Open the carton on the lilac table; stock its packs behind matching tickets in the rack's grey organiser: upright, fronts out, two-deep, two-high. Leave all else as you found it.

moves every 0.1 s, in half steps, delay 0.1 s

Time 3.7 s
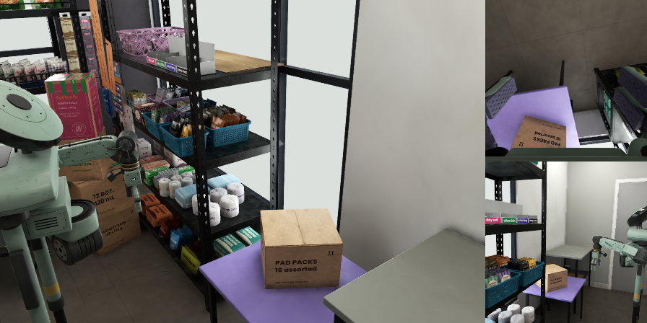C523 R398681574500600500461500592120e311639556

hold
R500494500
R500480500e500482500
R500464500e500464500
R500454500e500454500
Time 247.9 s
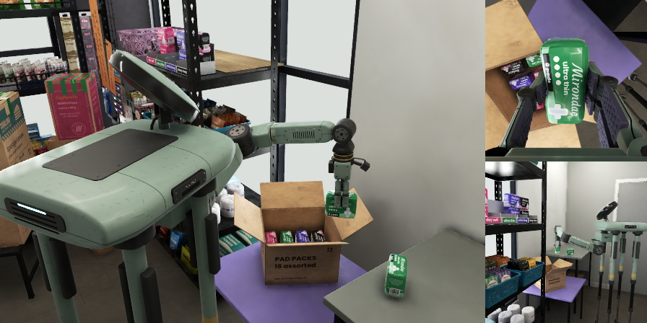C523 R584667553505600499475501403045e497624585

R523484438500462500500
R524482436500462500500
R525482434500462500500
R524482436500462500500e541490463
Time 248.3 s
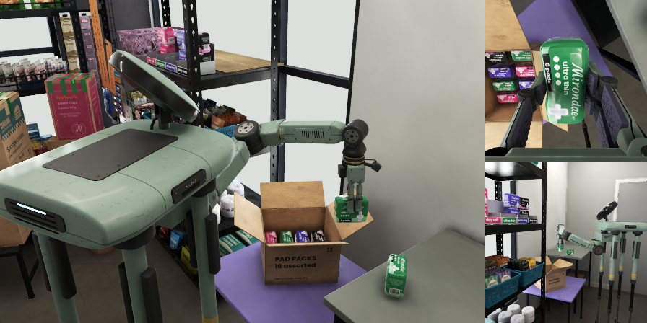C523 R590663537505600501506500400045e506618576

R523484438498462499500e541494463
R523484438498464499500e539490459
R524482436500464500500e543500459
R524484436500462500500e546508458
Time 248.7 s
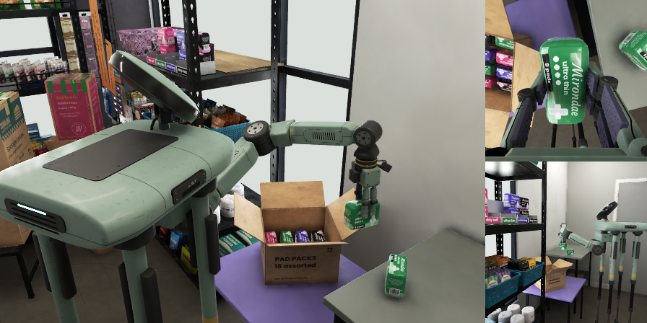C523 R594660525505600501530500405045e513616570

R524488436500462500500e541500454
R523490438501462498500e534490450
R524490436501462498500
R524496436500462500500
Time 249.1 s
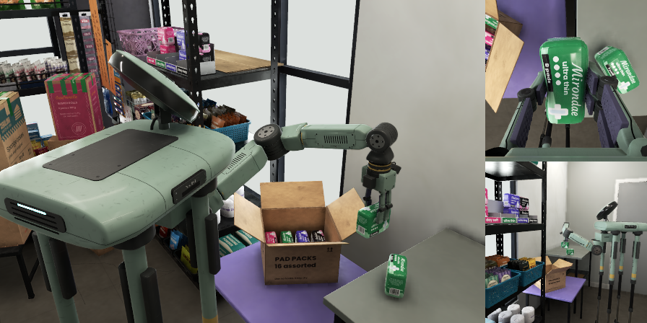C523 R599657512505600503556500417045e522616560

R523498438498462499500
R524498436498462499500
R524498436500462500500
R524500436501462498500
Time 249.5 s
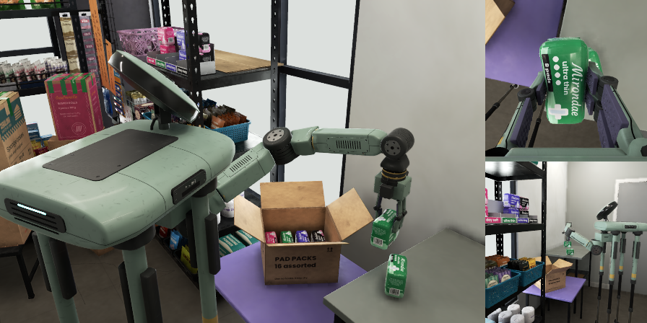C523 R605656496503600504579500439045e530615544

R524500436501462498500
R518510446500470500500
R511530465500480500500
R508540484
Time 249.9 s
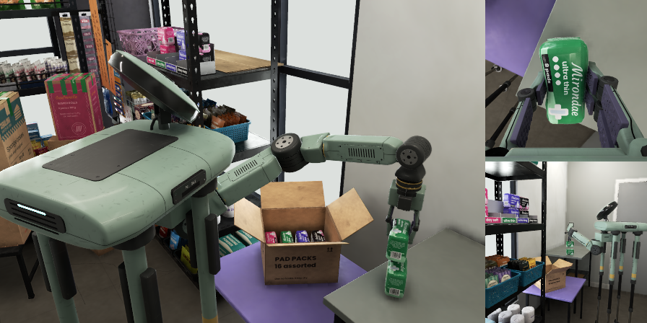C523 R608658486502600505590501457045e534616534

R503534495498496499500
R501522498
R499510502
hold
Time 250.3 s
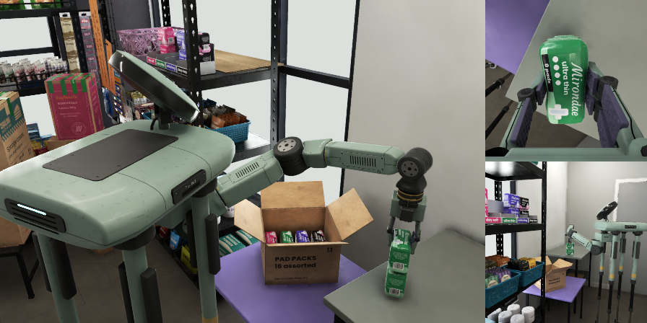C523 R609665485502600505592500460045e536619534

hold
hold
R500500500500500500540
R500500500500500500540
R500500500500500500540
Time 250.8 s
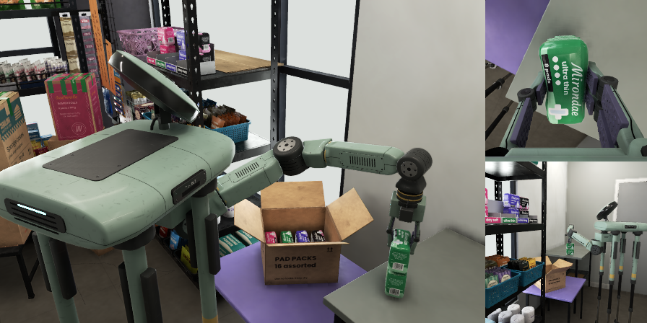C523 R609665485502600504591500460045e536619535

R500500500500500500540
R500500500500500500540
R500500500500500500540
R500500500500500500540
